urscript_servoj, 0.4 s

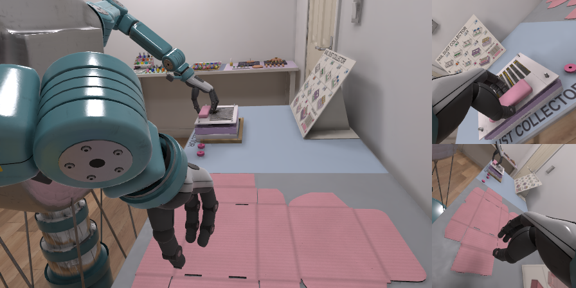R joints 76 79 -77 105 114 -59 -54, 432 -334 166, 0 0 -100, 34 94 0, 26, tips 15 26 124, 24 67 126, 6 67 125. L joints 65 111 -97 120 55 -16 35, 323 501 89, 2 -1 -100, -100 -1 -2, 31, tips 15 -23 124, 24 -69 125, 7 -69 125. Torso joints 299. Base. Camera 514 -613 418, -13 91 -39, 99 11 -6
servoj([1.3348, 1.3804, -1.3354, 1.8310, 1.9837, -1.0335, -0.9404]) # right
rq_move(186) # right
set_thumb([0.015, 0.026, 0.124]) # right
set_index([0.024, 0.067, 0.126]) # right
set_middle([0.006, 0.067, 0.125]) # right
servoj([1.1332, 1.9339, -1.6895, 2.0905, 0.9528, -0.2811, 0.6052]) # left
rq_move(173) # left
set_thumb([0.015, -0.023, 0.124]) # left
set_index([0.024, -0.069, 0.125]) # left
set_middle([0.007, -0.069, 0.125]) # left
set_torso([0.299])
set_base([0.000, 0.000, 0.0000])

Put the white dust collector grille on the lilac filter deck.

rq_move(185) # right
set_index([0.024, 0.068, 0.126]) # right
servoj([1.1352, 1.9298, -1.6920, 2.0941, 0.9446, -0.2822, 0.6066]) # left
rq_move(212) # left
set_thumb([0.016, -0.038, 0.120]) # left
set_index([0.022, -0.062, 0.123]) # left
set_middle([0.006, -0.061, 0.122]) # left
set_base([0.000, 0.000, 0.0001])
